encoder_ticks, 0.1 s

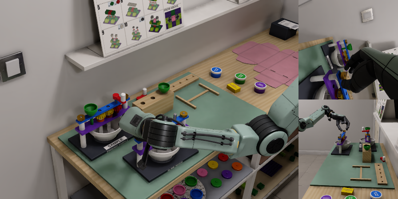R joints -48 30 81 -62 -98 27, 611 279 178, 11 -63 -76, 97 -9 22, 31, tips 20 31 149, 31 81 150, 8 81 149, -13 49 77. Torso joints 724. Base. Camera 115 1134 1000, 39 -72 -57, -87 -49 3
1504,2387,2968,1341,938,2353,31,20,31,149,31,81,150,8,81,149,-13,49,77,724,0,0,2048

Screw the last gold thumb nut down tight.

1515,2384,3012,1377,929,2338,31,20,32,149,30,81,150,8,82,150,-13,48,79,724,0,0,2048
